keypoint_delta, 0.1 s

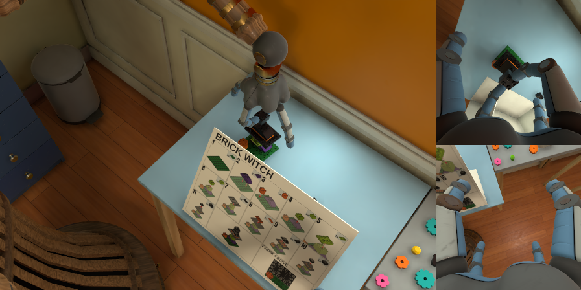R 170 962 93, 45 87 20, -15 29 -94, 195, tips 0 -110 179, 109 0 179, 0 109 179, -109 0 179. L 104 1055 714, -1 100 1, 76 0 65, 25, tips 0 23 162, 116 0 177, 0 -22 162, -115 0 177. Base. Camera 1198, -2 86 51, 100 2 0

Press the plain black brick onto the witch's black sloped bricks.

R500500500500499501500500501 L506514493491500490513500509t500485490i500500500m500523482r499500500 B500500500
